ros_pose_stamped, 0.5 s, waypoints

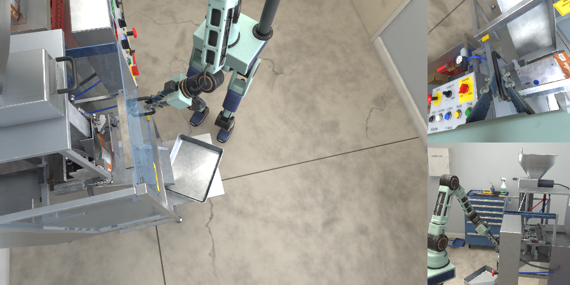R 468 -45 92, 38 -65 -66, 87 50 1, 11. Camera 755 344 964, -31 -13 -94, -53 85 6
pose: {position: {x: 0.4678, y: -0.0454, z: 0.0921}, orientation: {x: 0.459, y: 0.786, z: -0.205, w: 0.360}}
gripper: {position: 0.0111}

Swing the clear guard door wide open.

pose: {position: {x: 0.4568, y: -0.0304, z: 0.0921}, orientation: {x: 0.458, y: 0.786, z: -0.205, w: 0.360}}
gripper: {position: 0.0079}
